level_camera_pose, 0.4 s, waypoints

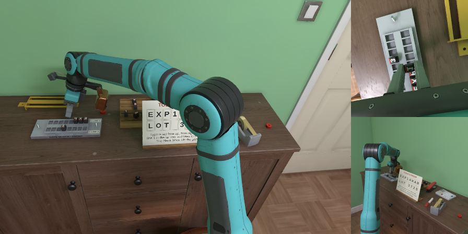R -366 669 776, -31 95 -9, -15 4 99, 21. Camera 745, 6 64 76, 100 -9 0
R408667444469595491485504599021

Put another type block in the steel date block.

R408669444469595491485504599000
